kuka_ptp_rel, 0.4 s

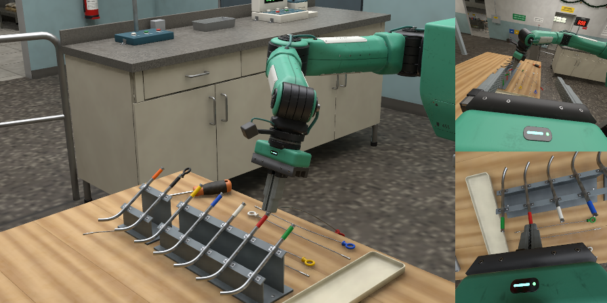R joints 95 13 -95 66 -98 77 50, 771 -30 960, 31 3 -95, 8 -100 0, 3. L joints 38 32 7 97 -69 87 -45, 602 292 1124, 21 -98 -7, -98 -20 -3, 110. Torso joints 578. Camera 1505 825 1492, -56 -75 -35, -80 60 -2

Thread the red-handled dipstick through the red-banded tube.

R: PTP_REL {A1 -0.29, A2 -0.53, A3 -0.02, A4 -1.34, A5 0.03, A6 -0.26, A7 -0.78}
R: GRIP(0.0)
L: PTP_REL {A1 0.04, A2 -0.02, A3 -0.05, A4 -0.14, A5 -0.03, A6 0.02, A7 -0.07}
